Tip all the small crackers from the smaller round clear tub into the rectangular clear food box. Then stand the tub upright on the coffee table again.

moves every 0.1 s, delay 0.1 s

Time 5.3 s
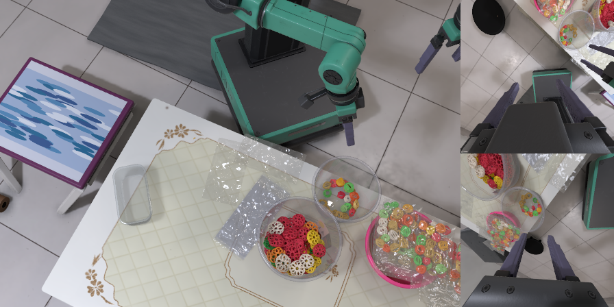C568 R575761365529594479496523597044e503706426 L616724390500600500406500465080e660665450

R500521501e501520499 L499521501e500521500
R500518501e500520499 L499519501e500520500
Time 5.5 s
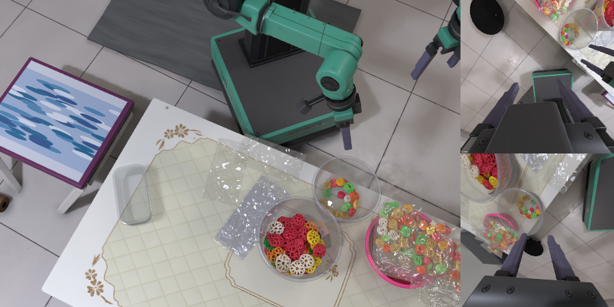C568 R575768365529594479496523597044e503710426 L616730390500600500406500465080e660670450

R499519500e500520499 L499520501e500521500
R499519500e501520500 L500519501e500520500
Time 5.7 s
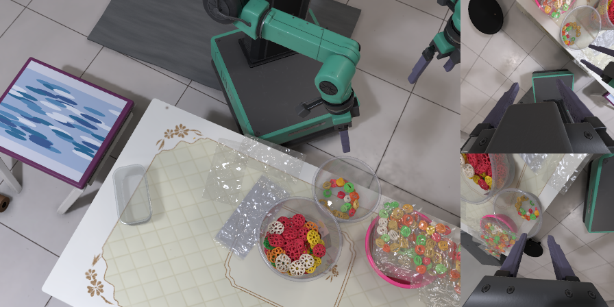C568 R575771365529593479496523597044e503715426 L616734390500600500406500465080e660674450

R500519500e501520500 L500518500e500520500
R500519501e500520499 L500518500e500520499
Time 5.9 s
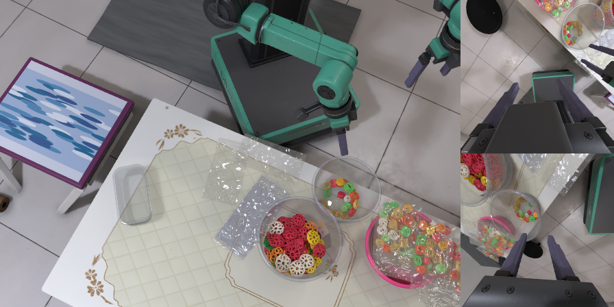C568 R575777365529594479496523597044e503719426 L616739390500600500406500465080e660679450

R500519501e500520499 L499519501e500520499
R499515500e500520499 L499516501e500519499
